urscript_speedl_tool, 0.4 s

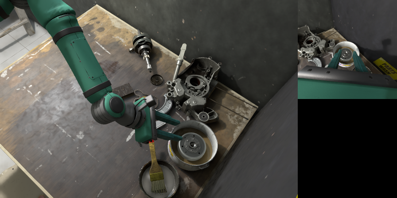R 127 772 326, 77 64 5, 7 0 -100, 46. Camera 983, 4 87 50, 100 -4 0

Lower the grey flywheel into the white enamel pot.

speedl(in_tool([0.000, -0.010, -0.005, 0.01, 0.00, -0.01]), a=5)
rq_move(164)
